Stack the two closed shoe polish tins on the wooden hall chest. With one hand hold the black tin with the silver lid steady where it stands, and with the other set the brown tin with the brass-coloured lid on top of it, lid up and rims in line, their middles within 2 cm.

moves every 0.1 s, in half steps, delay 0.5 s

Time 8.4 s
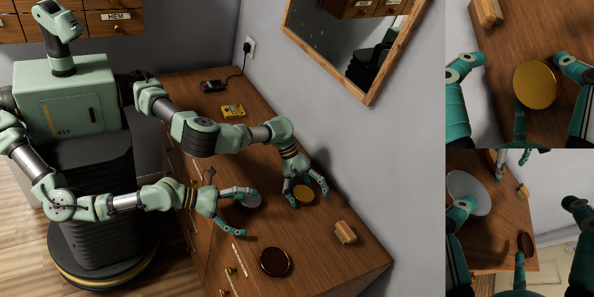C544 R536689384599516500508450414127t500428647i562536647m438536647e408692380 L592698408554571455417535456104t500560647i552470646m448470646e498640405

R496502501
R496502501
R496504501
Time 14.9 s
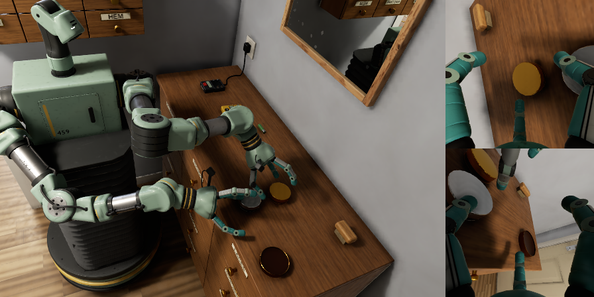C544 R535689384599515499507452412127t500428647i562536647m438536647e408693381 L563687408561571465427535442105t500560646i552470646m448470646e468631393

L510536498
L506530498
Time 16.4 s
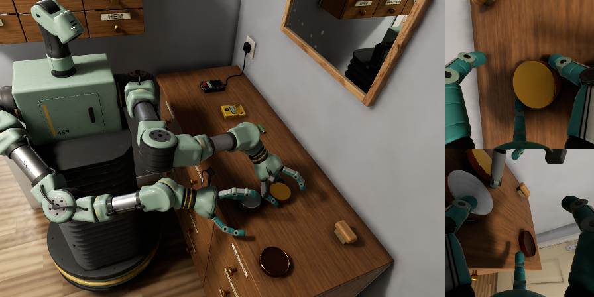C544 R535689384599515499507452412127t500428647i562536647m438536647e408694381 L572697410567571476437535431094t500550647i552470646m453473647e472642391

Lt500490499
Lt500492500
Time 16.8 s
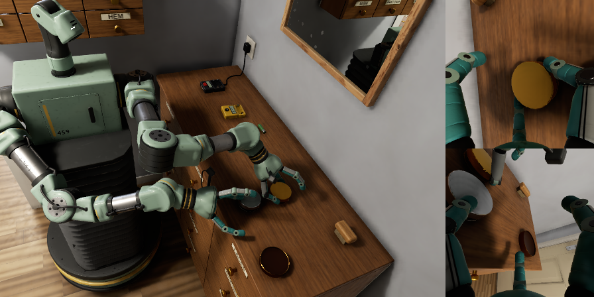C544 R535689384599515499507452412127t500428647i562536647m438536647e408694381 L572697410567571476437535431088t500545646i552470646m457474647e472642391

hold
L497478499
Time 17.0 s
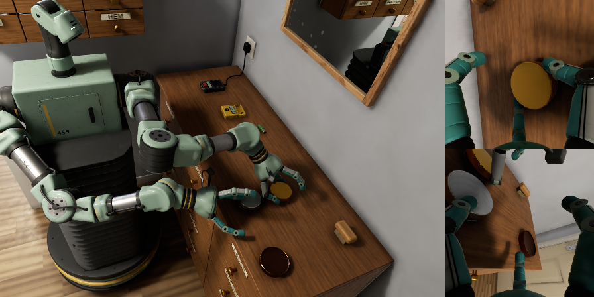C544 R535689384599515499507452412127t500428647i562536647m438536647e408694381 L572697410567571476437535431087t500543646i552470646m457472647e472642391

L497458497
L492440490500504500500
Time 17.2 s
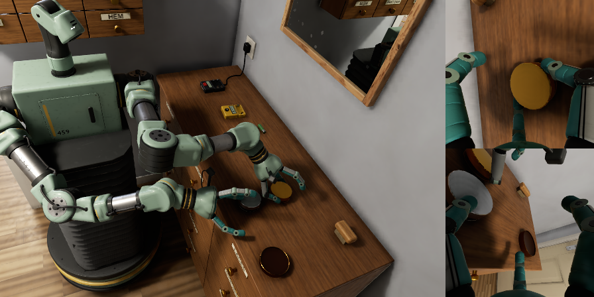C544 R535689384599515499507452412127t500428647i562536647m438536647e408694381 L572697410567571476437535431087t500542646i552470646m456472647e472642391

L490436485500508500500
L488446481500520500500
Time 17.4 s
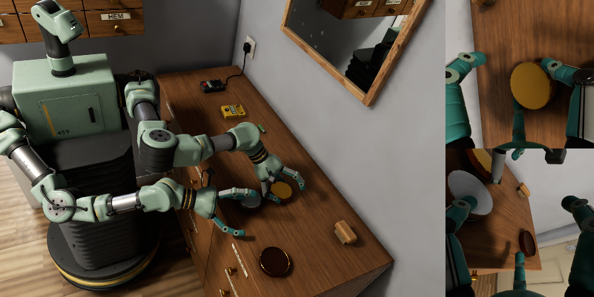C544 R535689384599515499507452412127t500428647i562536647m438536647e408694381 L572697410567571476437535431087t500542647i552470646m456472647e472642391

L487462477500530500500
L482478477500540500500
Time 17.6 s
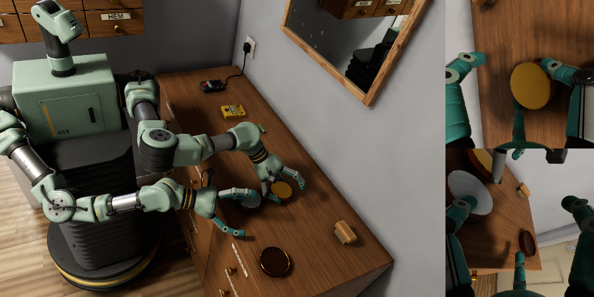C544 R535689384599515499507452412127t500428647i562536647m438536647e408694381 L572696410566571476437535431087t500542647i552470646m456472647e472641391

L477490474500544500500
Rt500497500 L465496475500542500500
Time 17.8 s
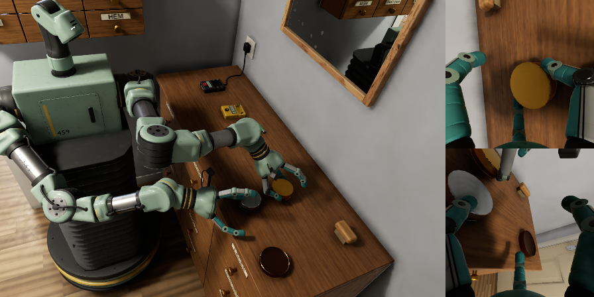C544 R535689384599515499507452412127t500428647i562536647m438536647e408693381 L572691409566571475436535432087t500542647i552470646m456472647e471638392

L453500478500536500500
L433500483500524500500
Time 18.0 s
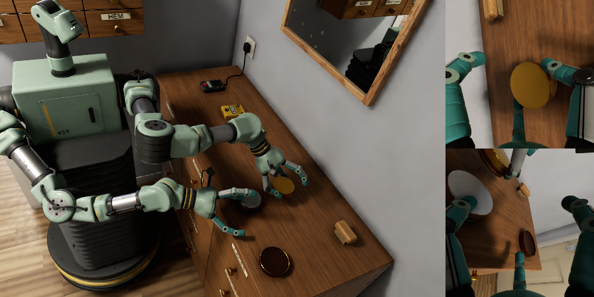C544 R535689384599515499507452412127t500428647i562536647m438536647e408694381 L571687407565571471433535435087t500542647i552470646m456472647e470635392

L420502488500514500500
L418504493
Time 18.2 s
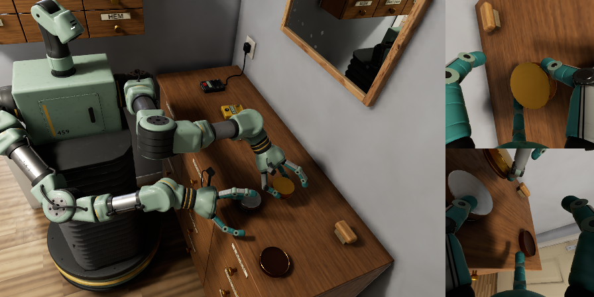C544 R535689384599515499507452412127t500428647i562536647m438536647e408694381 L570686405561571464426536443087t500542647i552470646m456472647e472632393

L426504498
L441502501
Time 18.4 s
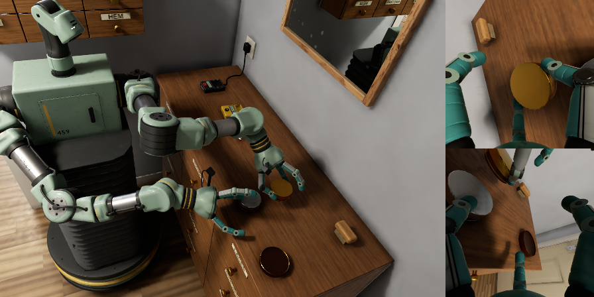C544 R535689384599515499507452412127t500428647i562536647m438536647e408693381 L566686402555571456418536455087t500542647i552470646m456472647e473629395

Rt500498499 L453502501
L470500501
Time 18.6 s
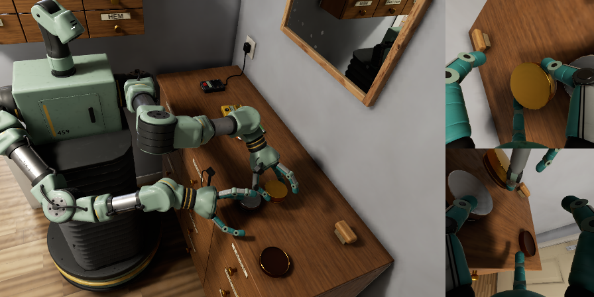C544 R535689384599515499507452412127t500428647i562536647m438536647e408693381 L562686401553571453416536459087t500542647i552470646m456472647e472628394

hold
hold
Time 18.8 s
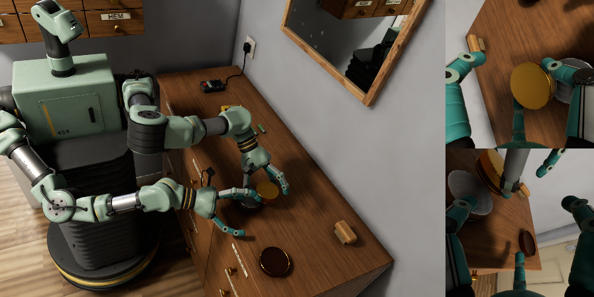C544 R535689384599515499507452412127t500428647i562536647m438536647e408693381 L555687400553571453416536460087t500542647i552470646m456472647e466628393

L496496501
hold
